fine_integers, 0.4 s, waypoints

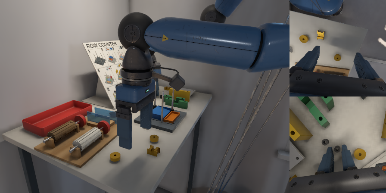R 506 -186 17, -25 15 -96, 51 86 0, 23. L 329 286 94, 0 0 -100, -3 100 0, 88. Base. Camera 129 626 326, 44 -83 -34, -88 -47 2
50605,-18558,1687,-7465,-27549,-1165,2328,32885,28642,9387,-397,31367,-7,8795,0,0,0

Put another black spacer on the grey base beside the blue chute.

50607,-18455,2123,-7532,-27588,-1141,610,32871,28641,9417,-397,31367,-8,8795,6,5,0
